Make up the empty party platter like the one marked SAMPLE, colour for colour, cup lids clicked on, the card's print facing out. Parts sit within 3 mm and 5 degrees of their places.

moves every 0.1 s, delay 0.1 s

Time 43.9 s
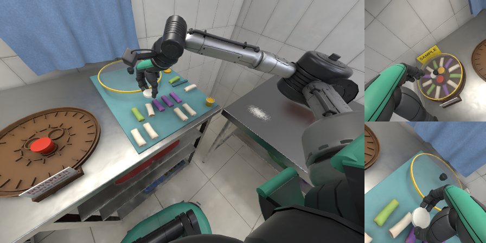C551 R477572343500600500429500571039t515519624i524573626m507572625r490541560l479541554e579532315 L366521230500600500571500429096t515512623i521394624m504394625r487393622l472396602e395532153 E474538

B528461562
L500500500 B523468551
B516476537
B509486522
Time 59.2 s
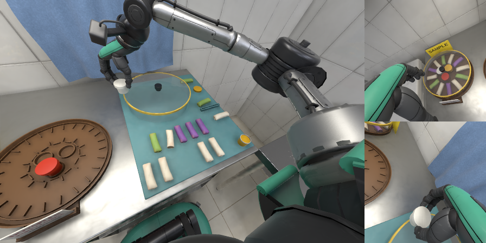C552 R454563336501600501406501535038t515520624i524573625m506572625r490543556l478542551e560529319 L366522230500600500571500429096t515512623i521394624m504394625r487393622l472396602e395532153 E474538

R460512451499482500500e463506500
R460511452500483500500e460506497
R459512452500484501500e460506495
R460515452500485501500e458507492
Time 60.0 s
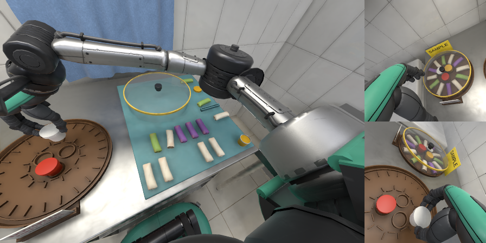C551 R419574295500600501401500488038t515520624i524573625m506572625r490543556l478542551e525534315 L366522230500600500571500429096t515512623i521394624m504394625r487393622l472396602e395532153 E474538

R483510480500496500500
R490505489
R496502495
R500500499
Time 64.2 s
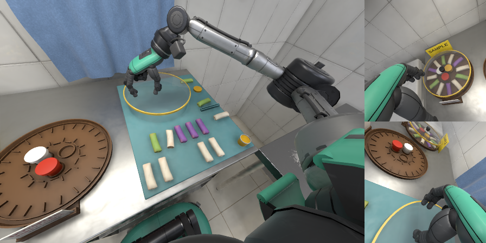C552 R478568339500600501402500482052t515513624i524580625m506580625r490540566l479539560e576537316 L366522230500600500571500429096t515512623i521394624m504394625r487393622l472396602e395532153 E474538

R550498541e519499492
R550500541e515499493
R549504540e512500494
R549508540e508500496
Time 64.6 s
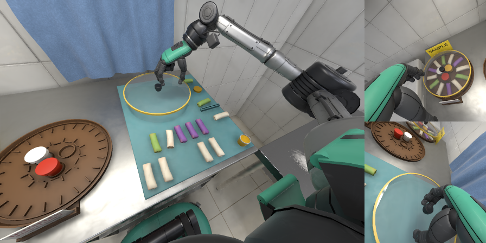C551 R500568357500600500402500482052t515513624i524580625m506580625r490540566l479539560e585536312 L366522230500600500571500429096t515512623i521394624m504394625r487393622l472396602e395532153 E474538

R548514539
R547518539
R542520535
R535520529
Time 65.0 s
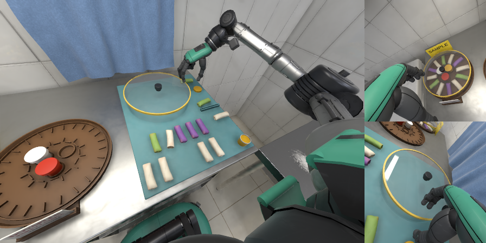C552 R520574373500600499402500482052t515513624i524580625m506580625r490540566l479539560e587537311 L366522230500600500571500429096t515512623i521394624m504394625r487393622l472396602e395532153 E474538

R526517521
R517512514
R508505507
R502501502
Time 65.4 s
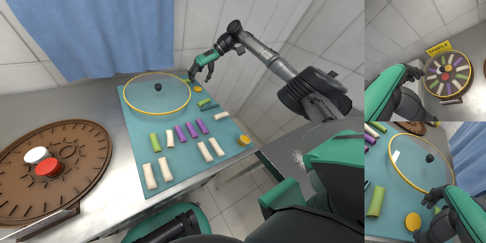C552 R531581381500600499402500482052t515513624i524580625m506580625r490540566l479539560e584539312 L366522230500600500571500429096t515512623i521394624m504394625r487393622l472396602e395532153 E474538

hold
hold
R499506500
R499513500501501500500
R500518500
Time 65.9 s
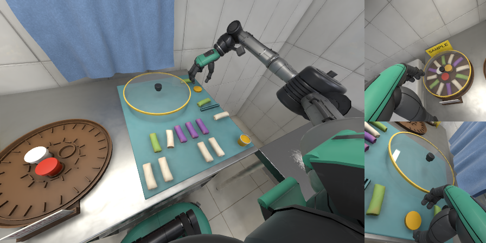C551 R531582381501600500402501482052t515513624i524580625m506580625r490540566l479539560e583539312 L366522230500600500571500429096t515512623i521394624m504394625r487393622l472396602e395532153 E474538

R500518500e501503499
R500515500
R500511500
R500509500
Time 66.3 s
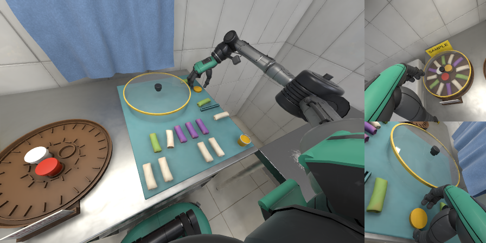C551 R531589381501600500402501482052t515513624i524580625m506580625r490540566l479539560e584541312 L366522230500600500571500429096t515512623i521394624m504394625r487393622l472396602e395532153 E474538

R500506500
hold
hold
Rt500503500i500497500m500497500
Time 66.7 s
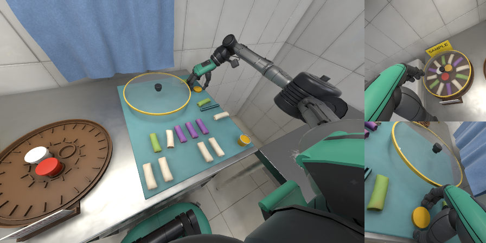C551 R531592382501600501402501482052t515513624i524580625m506580625r490540566l479539560e583542312 L366522230500600500571500429096t515512623i521394624m504394625r487393622l472396602e395532153 E474538

Rt500505500i500495500m500495500
hold
Rt500505500i500495500m500495500
Rt500505500i500495500m500495500
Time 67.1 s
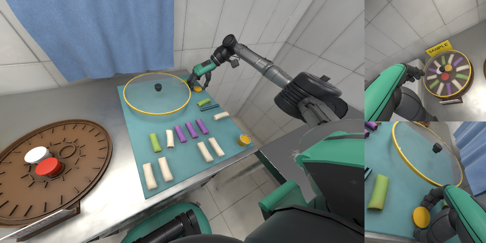C551 R531592382501600501402501482046t515515624i524576625m506575625r490540566l479539560e583542312 L366522230500600500571500429096t515512623i521394624m504394625r487393622l472396602e395532153 E474538

Ri500495500m500495500
Rt500505500i500495500m500495500
Rt500501500i499500500m500499500
Rt501506499i499499499m500499499r500500499l500500499
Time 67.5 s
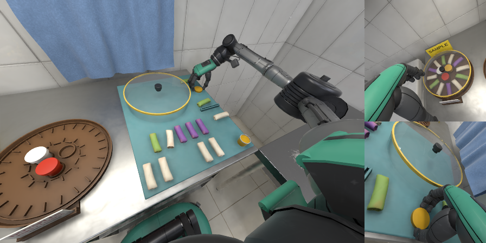C551 R531592382501600501402501482040t515516625i524571625m506571625r490540566l479539560e583542312 L366522230500600500571500429096t515512623i521394624m504394625r487393622l472396602e395532153 E474538

Rt501507499m500499499r500500497l500500497
Rt501508499i500497500m500497499
Rt500507499r500500497l501500497
Rr500500497l501501498
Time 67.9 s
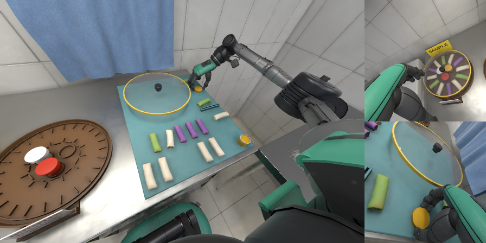C551 R531592382501600501402501482039t515517624i524572625m506571625r491540563l478540557e583542312 L366522230500600500571500429096t515512623i521394624m504394625r487393622l472396602e395532153 E474538

Rl500501498
Rr499501498l500501498
R500500499
R500491499
R502482497
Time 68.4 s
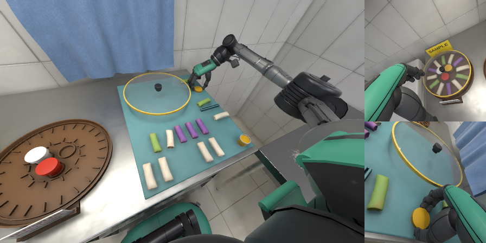C551 R531592381501600501402501482039t515517624i524571625m506571625r490541560l479541554e583542312 L366522230500600500571500429096t515512623i521394624m504394625r487393622l472396602e395532153 E474538

R506478487500499500500
R512481474500498500500
R519485460500496500500
R524488449500494500500
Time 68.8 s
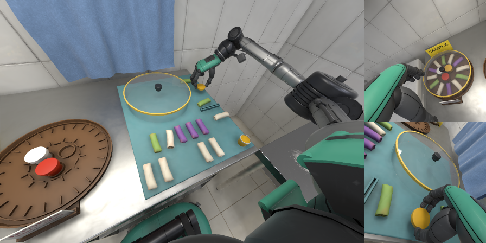C551 R533584376501600501402501481039t515517624i524572626m506571625r490541559l479541554e591540308 L366522230500600500571500429096t515512623i521394624m504394625r487393622l472396602e395532153 E474538

R527491442499492500500
R529492439499490500500
R529493438499489500500
R529494438498489500500
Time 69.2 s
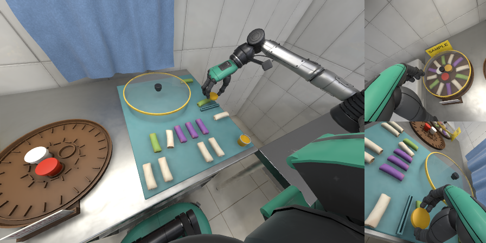C551 R544580353501600502405502470039t515517624i524572626m506571625r490541559l479541554e609535292 L366522230500600500571500429096t515512623i521394624m504394625r487393622l472396602e395532153 E474538

R529494438498490500500e526479451
R528494439498491500500
R526495444499492501500
R523497450499493501500
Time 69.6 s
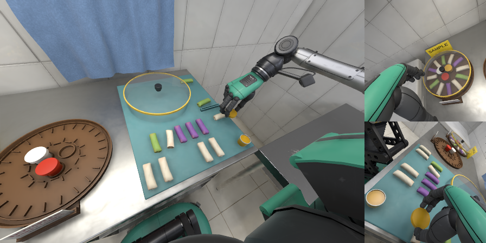C551 R556577326501600502410502456039t515517624i524572626m506571625r490541559l479541554e621525270 L366522230500600500571500429096t515512623i521394624m504394625r487393622l472396602e395532153 E474538

R517498462
R511498475498498500500
R506499488
R502500497499499500500
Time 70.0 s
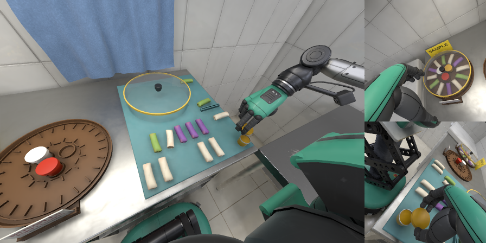C551 R564576310501600502413502451039t515517624i524572626m506571625r490541559l479541554e624519253 L366522230500600500571500429096t515512623i521394624m504394625r487393622l472396602e395532153 E474538

R501500500
hold
R500501499
R502506497
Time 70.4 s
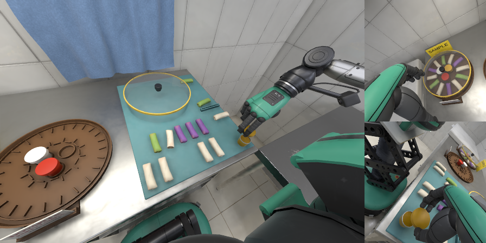C551 R565576309501600501414501450039t515517624i524572626m506571625r490541559l479541554e624519252 L366522230500600500571500429096t515512623i521394624m504394625r487393622l472396602e395532153 E474538

R504511495
R504515495499499500500
R503516495
R501513497
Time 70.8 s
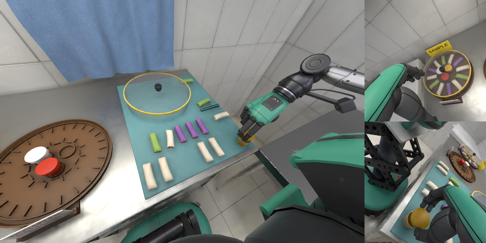C551 R566580307501600500414501449039t515517624i524572626m506571625r490541559l479541554e624519251 L366522230500600500571500429096t515512623i521394624m504394625r487393622l472396602e395532153 E474538

R500509499
R500506500
R500504500
R500502500
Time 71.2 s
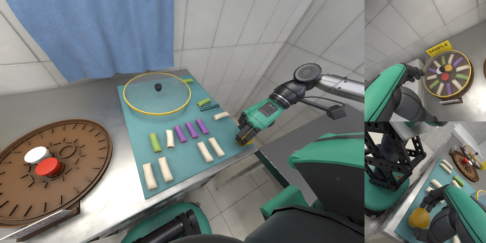C551 R566585306501600500414501449039t515517624i524572626m506571625r490541559l479541554e624519251 L366522230500600500571500429096t515512623i521394624m504394625r487393622l472396602e395532153 E474538

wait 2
Ri500497499r500501499
Rt500503500i500498500m500499500
Rt500499500i500501500m500501500r500500501
Rr500499501
Rt500498500i500502500m500502500
Rt500498500i500503500m500502500
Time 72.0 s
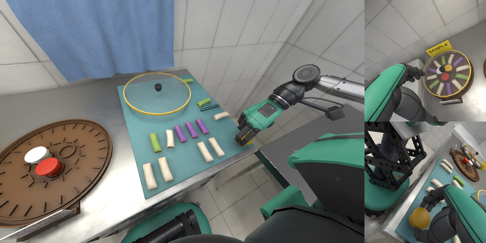C551 R566585306501600500414501449042t515516624i524573626m506572625r490541560l479541554e624519251 L366522230500600500571500429096t515512623i521394624m504394625r487393622l472396602e395532153 E474538

Rt500497500i500504500m500504500
R500500500t500499500i500505500m500505500r500500502l500500502
Rt500501500
Rr500500502
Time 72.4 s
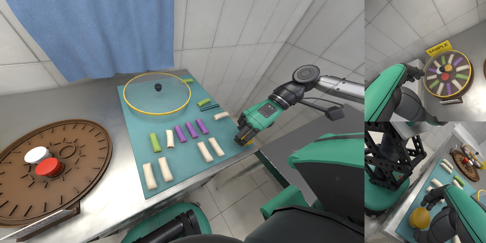C551 R566585306501600500414501449049t514514624i524578626m506577625r490541561l478541555e624519252 L366522230500600500571500429096t515512623i521394624m504394625r487393622l472396602e395532153 E474538

Rr500500502l500500502
R501499500r500500502
R503497500r500500502l500500502
R503495500r500500502
R501493500r500500502
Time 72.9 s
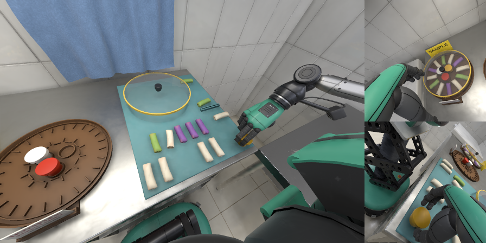C551 R567585306501600500414501449048t515515624i524579626m506578625r490541564l478541558e624518251 L366522230500600500571500429096t515512623i521394624m504394625r487393622l472396602e395532153 E474538

R501493500l500499501
R501494501
R501496501
R501498500l501499501
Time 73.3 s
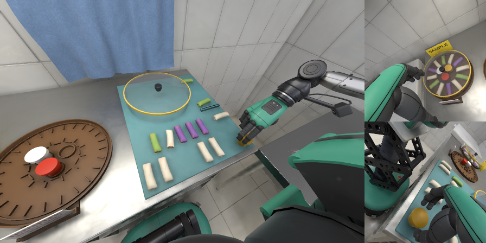C551 R567582307501600500414501449048t515515624i524579626m506578625r490541566l478540559e624518250 L366522230500600500571500429096t515512623i521394624m504394625r487393622l472396602e395532153 E474538

hold
R500499500
Rt500501500i500499500
Rt500506500i500494500m500494500
Rt500512500i500488500m500488500
Rt500512500i500487500m500488500
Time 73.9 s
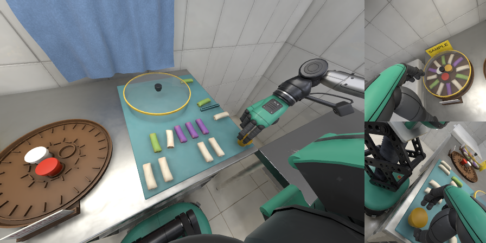C551 R567582307501600500414501449045t515517624i524577626m506577625r490541566l479539560e624518250 L366522230500600500571500429096t515512623i521394624m504394625r487393622l472396602e395532153 E474538

Rt500511500m500490500
Rt500503500i500494500m500495500
R500500500t500503500m500497500
Rt501502499i499497499m500498499
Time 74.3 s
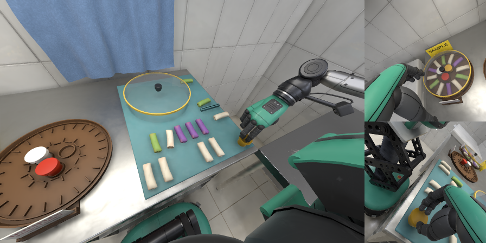C551 R567582307501600500414501449019t515530624i524564626m506563625r490541566l479539560e624518250 L366522230500600500571500429096t515512623i521394624m504394625r487393622l472396602e395532153 E474538

Rt501510497i499494498m500495498r500500498l500500498
R500501500t500501500i500499500m500499500r500500501l501500500
R500504500t500504499i500498499m500498499r500500499l500500499
R500506500t501508498i499496499m500496499r500500497l500500498
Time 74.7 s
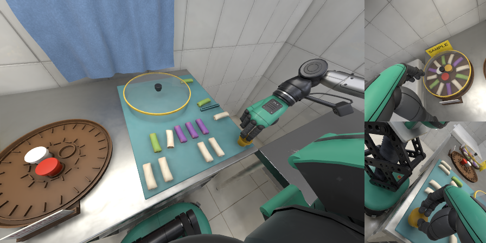C551 R567582307501600500414501449009t515535623i523559624m506559624r490540565l479539559e624518250 L366522230500600500571500429096t515512623i521394624m504394625r487393622l472396602e395532153 E474538

R500507500t500498501i500502501m500502501r500500501l500500501
R500509500t499495502i500504502r500500502
R501512500t499492503i501507502
R501514501t499491503i501508502m500504502
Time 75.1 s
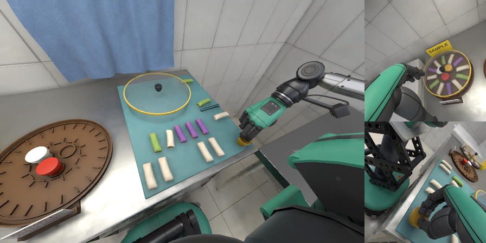C551 R567583307501600500414501449005t516538623i523556624m506558624r490540566l479539559e624518251 L366522230500600500571500429096t515512623i521394624m504394625r487393622l472396602e395532154 E474538

R501516501t499490503i502509503m500505502
Rt499489503i502510503m500506502
Rt499487503i502511503
R501517501t499486503i502512503m501506503
Rt499485503i502513503m501506503
Rt498484504i502515504m501507504
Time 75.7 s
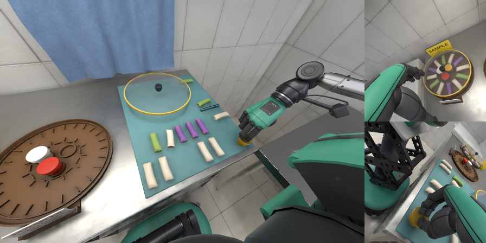C551 R567583307501600501414501449006t516537623i523557624m506559624r490540566l479539560e624518252 L366522230500600500571500429096t515512623i521394624m504394625r487393622l472396602e395532154 E474538

R501512501t498483504i502516504m501508504
R501506501t498482504i502516504
R502502501t498480504i503516504m501509504
R501498500t498482503i502514503
R501498499t500495499i501515500m500510501
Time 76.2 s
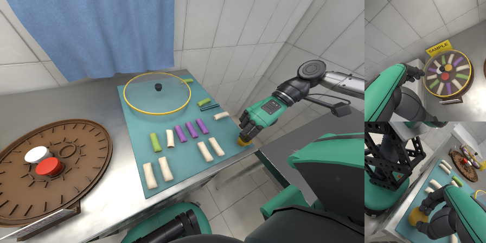C551 R567582307501600500414501449026t514524626i524566626m507564626r490540566l479539560e624518251 L366522230500600500571500429096t515512623i521394624m504394625r487393622l472396602e395532153 E474538

R500498499t501499498i499510498m500516500
R499499499t501496498i499506498m499520498
Ri499501499m499508498
R499501500m500499498
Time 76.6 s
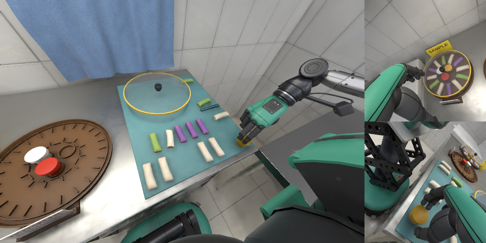C551 R567582306501600500414501449048t515518625i524581626m507581627r490540566l479539560e624518250 L366522230500600500571500429096t515512623i521394624m504394625r487393622l472396602e395532153 E474538

hold
Ri500499500m500497500
R500501499
R500503499
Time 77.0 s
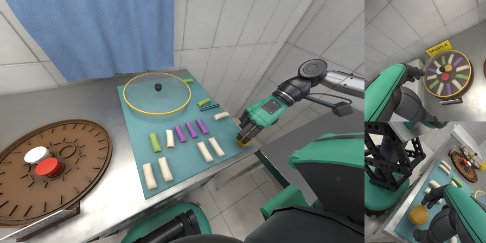C551 R567582306501600500414501449051t515515625i524580626m507580625r490540566l479539560e624518250 L366522230500600500571500429096t515512623i521394624m504394625r487393622l472396602e395532153 E474538

R500506500
R500508500
R500508500
R501507500
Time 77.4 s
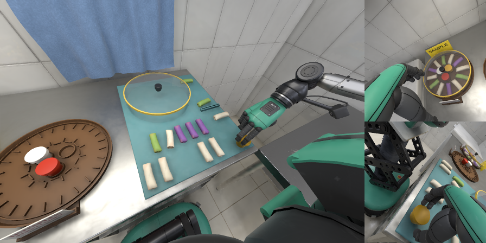C551 R567584306501600500414500449050t515515625i524580626m506580625r490540566l479539560e624518251 L366522230500600500571500429096t515512623i521394624m504394625r487393622l472396602e395532153 E474538

hold
hold
Rt500503500i500496500m500497500
Rt500505500i500495500m500495500
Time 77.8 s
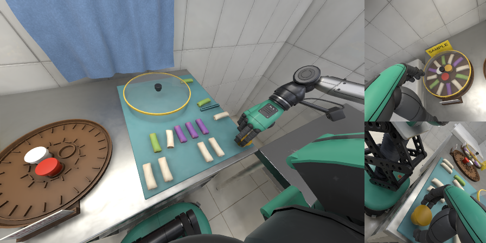C551 R567586306501600500414501449050t515515625i524580626m506580625r490540566l479539560e624518251 L366522230500600500571500429096t515512623i521394624m504394625r487393622l472396602e395532153 E474538

Ri500494500m500495500
Rt500505500i500494500m500495500
Rt500504500i500494500m500495500
Rt500501500i499498500m500499500
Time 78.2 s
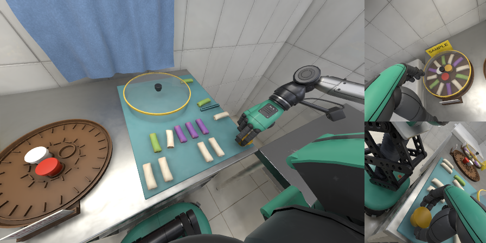C551 R567586306501600500414501449041t515519625i524574626m506574625r490540566l479539560e624518251 L366522230500600500571500429096t515512623i521394624m504394625r487393622l472396602e395532153 E474538

Rt501506499i499497499m500499499r500500499l500500499
Rt501511498i499496499m500497499r500500497l500500497
Rt501513498i499494499m500495499l501500497
R500497500m500495499r500500497
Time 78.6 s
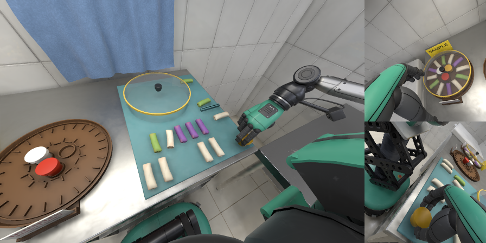C551 R567586306501600500414501449039t515519625i524573626m506574625r490540565l479539559e624518251 L366522230500600500571500429096t515512623i521394624m504394625r487393622l472396602e395532153 E474538

R500493500t501512498i499492499m500494499r500500497l501501497
R500489500
R500489500r500500497l500500498
R500492500r500500497l500500498
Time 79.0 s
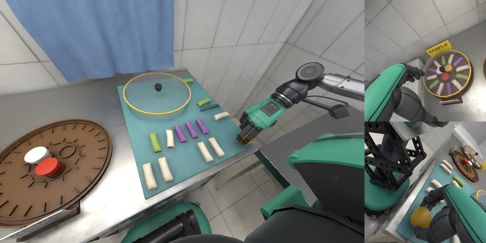C551 R567583306501600500414501449038t515520625i524572626m506573625r490540561l479540555e624518251 L366522230500600500571500429096t515512623i521394624m504394625r487393622l472396602e395532153 E474538

hold
Rr500501497l500501498
hold
hold
